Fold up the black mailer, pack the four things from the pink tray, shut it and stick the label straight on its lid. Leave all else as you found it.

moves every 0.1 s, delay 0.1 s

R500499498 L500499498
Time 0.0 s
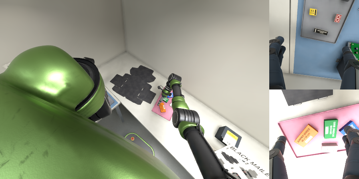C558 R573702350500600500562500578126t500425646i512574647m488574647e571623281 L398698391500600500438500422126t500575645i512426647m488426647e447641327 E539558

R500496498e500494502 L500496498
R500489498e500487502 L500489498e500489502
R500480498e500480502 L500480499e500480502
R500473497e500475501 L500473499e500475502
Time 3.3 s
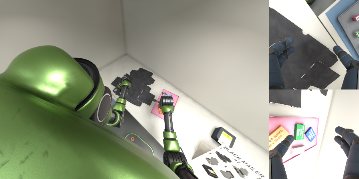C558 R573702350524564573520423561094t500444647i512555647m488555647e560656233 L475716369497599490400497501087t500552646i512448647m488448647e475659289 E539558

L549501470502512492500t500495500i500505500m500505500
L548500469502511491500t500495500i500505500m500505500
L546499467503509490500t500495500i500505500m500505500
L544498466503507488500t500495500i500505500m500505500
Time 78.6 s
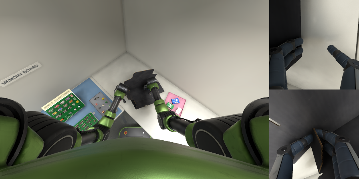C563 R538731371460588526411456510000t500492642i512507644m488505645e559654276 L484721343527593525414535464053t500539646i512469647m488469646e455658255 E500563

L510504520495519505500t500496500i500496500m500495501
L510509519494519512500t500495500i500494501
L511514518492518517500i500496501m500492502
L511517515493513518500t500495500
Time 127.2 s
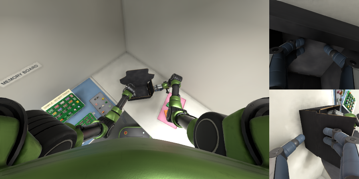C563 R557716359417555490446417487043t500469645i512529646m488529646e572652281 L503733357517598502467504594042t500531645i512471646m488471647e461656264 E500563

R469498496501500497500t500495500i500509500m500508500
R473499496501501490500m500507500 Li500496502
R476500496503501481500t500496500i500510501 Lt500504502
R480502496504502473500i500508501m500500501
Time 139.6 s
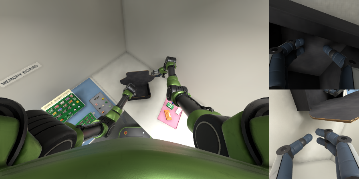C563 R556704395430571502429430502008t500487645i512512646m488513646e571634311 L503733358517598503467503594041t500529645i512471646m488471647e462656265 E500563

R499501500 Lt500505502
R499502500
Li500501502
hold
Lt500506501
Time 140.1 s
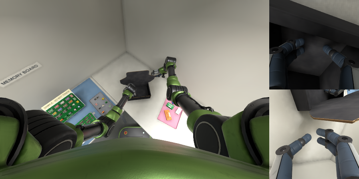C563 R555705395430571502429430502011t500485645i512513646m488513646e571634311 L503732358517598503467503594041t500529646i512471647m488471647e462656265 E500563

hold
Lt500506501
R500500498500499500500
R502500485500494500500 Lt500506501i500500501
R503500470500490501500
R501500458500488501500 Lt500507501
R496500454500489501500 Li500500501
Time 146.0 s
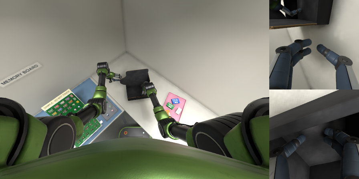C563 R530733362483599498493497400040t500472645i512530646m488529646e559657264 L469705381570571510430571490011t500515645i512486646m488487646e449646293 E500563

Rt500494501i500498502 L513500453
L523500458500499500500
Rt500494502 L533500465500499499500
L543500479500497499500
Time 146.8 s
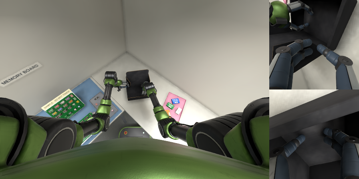C563 R530732362483599498492497400041t500471646i512528647m488529646e559657265 L490705364568571520432571480010t500515645i512486646m488490645e455655271 E500563

L523500520500470500500m500494502
L513500514500479500500i500501500
Ri500501501 L506500508500489500500m500494502
Lm500494502
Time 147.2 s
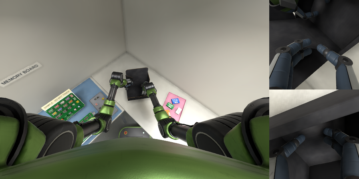C563 R529732362483599498492497400041t500470646i512528647m488529646e559657265 L496705370559571539440571462011t500515645i512485647m488488646e457655271 E500563

hold
hold
Ri500501502
Rt500493501 L499501500500502500500t500501500i500499500m500496501
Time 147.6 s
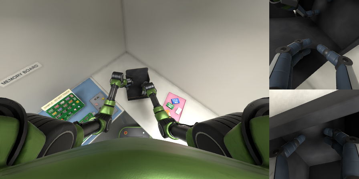C563 R530732362483599499492497400041t500471645i512528646m488529646e559657264 L497705370558571541442571460013t500515645i512486647m488485647e458655271 E500563

Ri500502502 L494501494500511500500
R500510498 L487501487500521500500t500503500i500497500m500494501
Rt500493501 L478502482500527500500m500495500
L471502480500529500500t500504500i500496500m500494500
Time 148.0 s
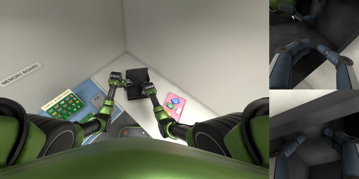C563 R529732362483598498492497400041t500470645i512528646m488529646e559657265 L495705368562571534438571467016t500516645i512485647m488482648e457655270 E500563

Rt500492501 L464503479499524500500m500496499
R500507498t500490501i500505502m500503500 L460503478500516500500
R500494498t500489501i500506502 L466504471500501501500m500499499
R500478498t500489501i500507501 L476504462501488502500m500502500
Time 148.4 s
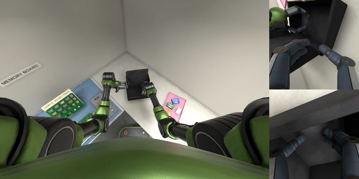C563 R530732362483599498493497400042t500470645i512528646m488529646e559657264 L484706361569570515431571486024t500520645i512481647m488477647e454656269 E500563

R499466498501500499500i500507501 L486504448501478501500m500503500
R498460497503499498500t500502500i500502499m500502500 L490503435501473500500m500503500
R497460493504499497500t500506499i500499499 L491502426500471499500
R497458490505499497500t500501499m500502500 L491500429499472499500
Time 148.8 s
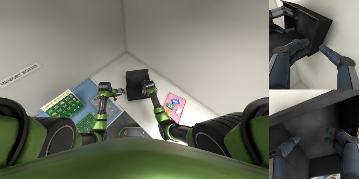C563 R529722360484599499493498400056t500461646i512535648m488532646e560657260 L477707341563571532436570470023t500520645i512481647m488479647e453658246 E500563

R501458478502501495500t500502499i500500499m500502500 L494500450499480499500m500501500
R508461465499506494500t500499500i500503500m500504500
R524474455495515495500i500503500
R539487451493524496500t500498500i500504500m500504500
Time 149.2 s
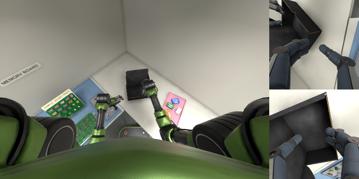C563 R530708353490599502490501401055t500463645i512535647m488535646e561658255 L475707327555571544444571456022t500520645i512481647m488480647e453655224 E500563

R552497453492533498500
R557502457493538498500t500497500i500503500m500503500
R558506460495541498500t500498500
R557510460496542497500t500497500i500503500m500503500
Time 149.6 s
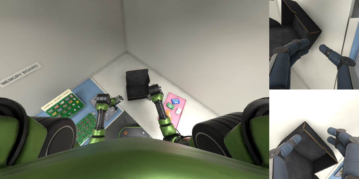C563 R547707337492600497454494411060t500461645i512538647m488538646e565658241 L475708326555571544444571456022t500520645i512481647m488480647e452655223 E500563

R555513460497543497500t500498500
R554514459498543495500t500497500i500503500m500503500
R554514459500543494500t500498500
R550512461501540493500
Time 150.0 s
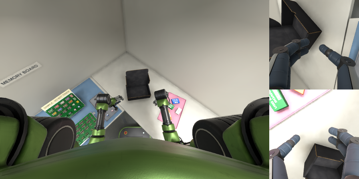C563 R566711324494600498417494445065t500458645i512541647m488540646e566657231 L475708326555571544444571456022t500520645i512481647m488480647e453655223 E500563

R536508471501528494500
R519504484500515496500
R507502494
hold
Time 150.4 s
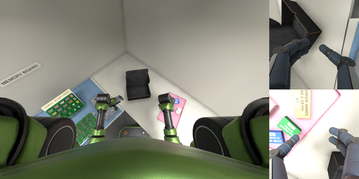C563 R577713316499600500404499472067t500457645i512541647m488541646e564655225 L475707327555571544444571456022t500520645i512481647m488480647e452655224 E500563

hold
hold
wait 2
R500500498 L500500498
hold
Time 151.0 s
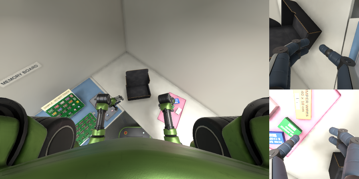C563 R578714316500600500404500473067t500457645i512541647m488541646e564655225 L475708327555571544444571456022t500520645i512481647m488480647e452655223 E500563

hold
hold
B498500495
B494502481
B489504465
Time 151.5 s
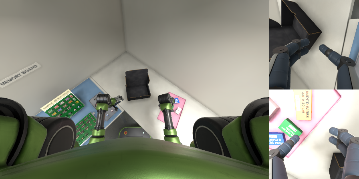C563 R578714315500600499404500473067t500457645i512541647m488541646e564655225 L475708326555571544444571456022t500520645i512481647m488480647e453655223 E500563

B487504457
B488503461
B492502476
hold
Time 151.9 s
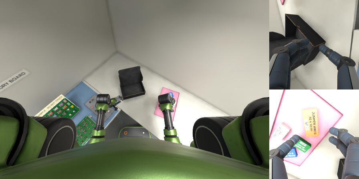C563 R578713316500600500404500473067t500457645i512541647m488541646e564655227 L475707327555571544444571456022t500520645i512481647m488480647e453655224 E500563

hold
hold
hold
hold
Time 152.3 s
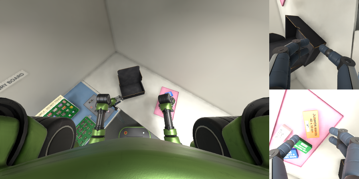C563 R578714315500600499404500473067t500457645i512541647m488541646e564655224 L475708326555571544444570456022t500520645i512481647m488480647e453655222 E500563

R501499497
hold
hold
hold
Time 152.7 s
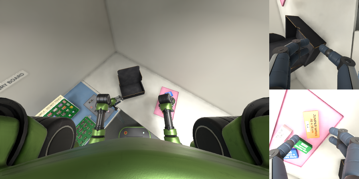C563 R578714316500600500404500473067t500457645i512541647m488541646e564655225 L475708326555571544444571456022t500520645i512481647m488480647e452655223 E500563

hold
R503500499
R506500498
R506500498
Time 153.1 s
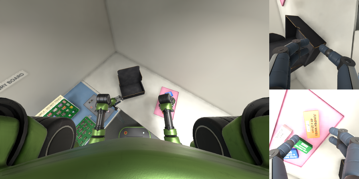C563 R578714315500600499404500473067t500457645i512541647m488541646e564655225 L475708326555571544444571456022t500520645i512481647m488480647e453655223 E500563

R504499498
hold
hold
hold
R500518500
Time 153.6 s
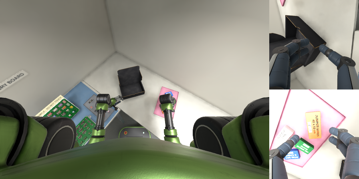C563 R580714315500600499404500473067t500457645i512541647m488541646e563655224 L475708326555571544444571456022t500520645i512481647m488480647e452655223 E500563

R500535500t500501500i500499500
R500543499
R500538499501500500500m500499500
R500530499t500504500i500497500m500496500
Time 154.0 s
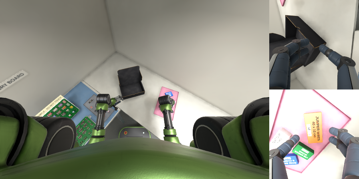C563 R580723315500600499404500473066t500458645i512541647m488541646e563656225 L475708326555571544444571456022t500520645i512481647m488480647e453655223 E500563

R500521500t500501500i500499500m500499500
R500512500t500504500i500497500m500497500
Rt500499500i500500499m500501500
R500502499i500501500
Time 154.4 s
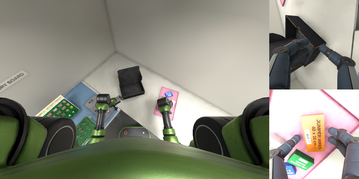C563 R580731315500600500404500473062t500460645i512540647m488539646e563656227 L475708326555571544444571456022t500520645i512481647m488480647e452655223 E500563

Rt500504500i500496500m500496500
Rt500512500i500488500m500488500
Ri500488500
Rt500504500i500497500m500497500
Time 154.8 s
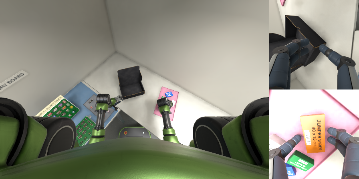C563 R580732315500600500404500473060t500461645i512538647m488538646e563656227 L475708326555571544444571456022t500520645i512481647m488480647e453655223 E500563

Rt500503500i500498500m500498500
Rt500506498i500496499m500497499
Rt500508498i500494499m500494499
R500500499
R500501499t500508499i500492499m500492499
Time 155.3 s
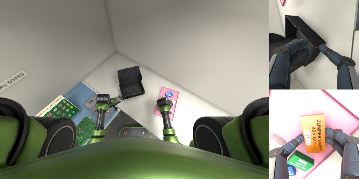C563 R580732315500600500404500473044t500470645i512531647m488531646e563656227 L475708326555571544444571456022t500520645i512481647m488480647e452655223 E500563

hold
hold
R500501500t500508498m500493499
R500502500
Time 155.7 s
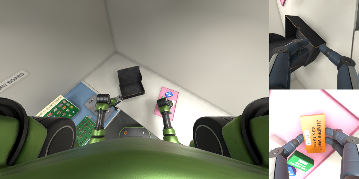C563 R580732315500600500404500473043t500470645i512530647m488530646e563656227 L475708326555571544444571456022t500520645i512481647m488480647e453655223 E500563

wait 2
R499486500499497499500
R495471503497493499500
R480461514495484500500
R463460527494475501500
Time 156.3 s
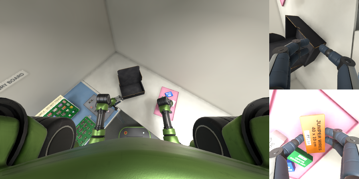C563 R579727316501600498405500468044t500470645i512530647m488531646e564656226 L475708326555571544444571456022t500520645i512481647m488480647e452655223 E500563

R448464536495470503500
R441469540498468505500
R438472541500468506500
R436474542501468506500
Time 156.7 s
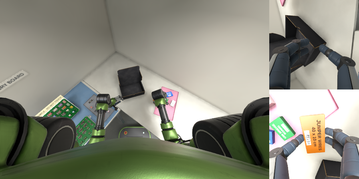C563 R562715328499600493422495438044t500470645i512530647m488531646e566657235 L475708326555571544444571456022t500520645i512481647m488480647e452655223 E500563

R434477541502468505500
R433481540503467504500
R431486539504466503500
R430490538504466501500
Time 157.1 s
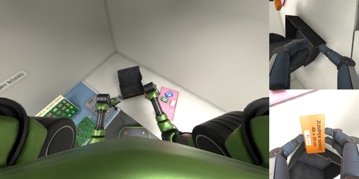C563 R539707342497600494451493413044t500470645i512530647m488531646e563658248 L475708326555571544444571456022t500520645i512481647m488480647e452655223 E500563

R428494537505466500500
R427499535505467499500
R427507532505468499500
R429516527505470499500
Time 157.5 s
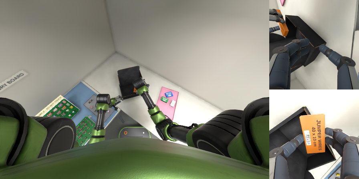C563 R515706354500600498489498401044t500470645i512530647m488531646e556657261 L475708326555571544444571456022t500520645i512481647m488480647e453655223 E500563

R438526520503475500500
R449535512502480500500
R463540506500484501500
R474542502499487501500
